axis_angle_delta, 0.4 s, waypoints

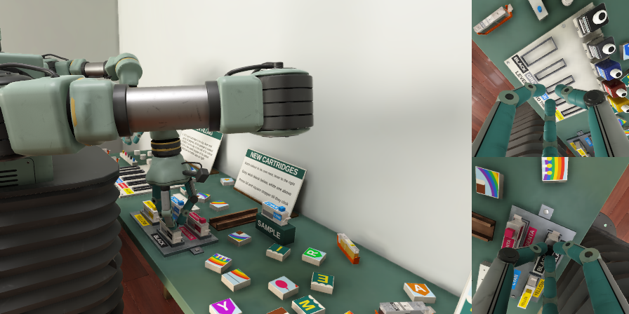R 326 -125 61, 9 -5 -99, -99 13 -9, 12, tips 0 -14 146, 12 7 147, -13 7 146. L 396 383 129, 0 0 -100, 100 -2 0, 17, tips 0 16 147, 14 -8 147, -14 -9 146. Base. Camera 42 -746 390, 56 79 -26, 82 -56 5

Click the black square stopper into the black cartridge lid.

right position: 0.0 0.0 -0.5; rotation: -0.09 -0.76 -0.64 0.1; gripper: 0.0; thumb: 0.0 0.2 -0.1; index: -0.2 -0.1 -0.1; middle: 0.3 -0.2 -0.1
left position: 0.0 0.0 0.0; gripper: 1.7; thumb: 0.0 0.0 0.0; index: 0.0 0.0 0.0; middle: 0.0 0.0 0.0
base: 0.0 0.0 0.0
